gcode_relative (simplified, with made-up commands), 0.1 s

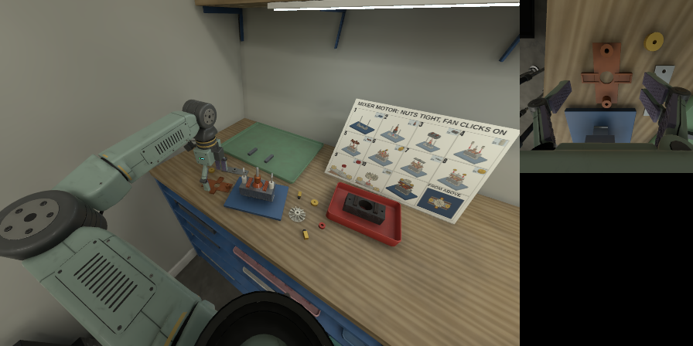R 700 196 903, 0 0 -100, 97 -24 0, 103. Base. Head 3 42. Camera 240 4 1350, 74 4 -67, 5 -100 0

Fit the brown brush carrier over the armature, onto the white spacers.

G91 G1 X0.1 Y0.2 Z-7.3
